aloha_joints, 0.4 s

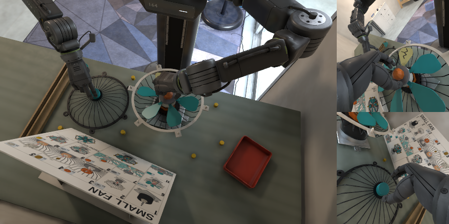R joints 106 65 -114 122 73 -44 29, 480 -192 101, 0 0 -100, 81 58 0, 55, tips 12 5 104, 20 73 106, 5 73 105, -8 34 56, -18 33 50. L joints 104 41 -101 97 132 -67 -62, 465 83 171, 1 0 -100, 34 94 0, 45, tips 13 -10 104, 20 -68 105, 6 -68 105, -9 -34 56, -18 -33 50. Torso joints 646. Base. Camera 793 144 732, -42 -7 -90, -25 97 4
[1.808, 0.722, -1.759, 1.698, 2.299, -1.170, -1.089, 0.56, 0.013, -0.010, 0.104, 0.020, -0.068, 0.105, 0.006, -0.068, 0.105, -0.009, -0.034, 0.056, -0.018, -0.033, 0.050, 1.853, 1.137, -1.994, 2.134, 1.282, -0.773, 0.498, 0.69, 0.012, 0.005, 0.104, 0.020, 0.073, 0.106, 0.005, 0.073, 0.105, -0.008, 0.034, 0.056, -0.018, 0.033, 0.050, 0.646, 0.000, 0.000, 0.000]

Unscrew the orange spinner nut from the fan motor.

[1.801, 0.723, -1.781, 1.706, 2.294, -1.145, -1.102, 0.55, 0.013, -0.012, 0.104, 0.020, -0.067, 0.105, 0.006, -0.067, 0.105, -0.009, -0.034, 0.055, -0.018, -0.032, 0.050, 1.853, 1.137, -1.994, 2.134, 1.283, -0.774, 0.498, 0.69, 0.012, 0.005, 0.104, 0.020, 0.073, 0.106, 0.005, 0.074, 0.105, -0.008, 0.034, 0.056, -0.017, 0.033, 0.050, 0.646, 0.000, 0.000, 0.000]
